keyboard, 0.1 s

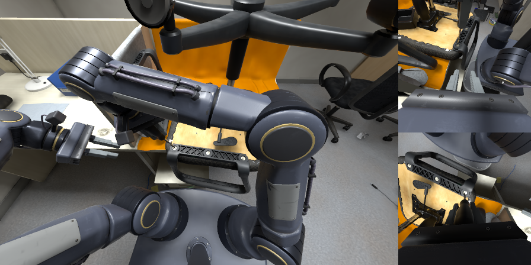R -128 345 241, 23 96 13, -92 26 -29, 27. L -277 390 205, 76 65 9, 11 0 -99, 26. Base. Head 9 54. Camera 572, 0 81 58, 100 0 0

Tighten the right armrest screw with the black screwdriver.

R> d1 f1 x27
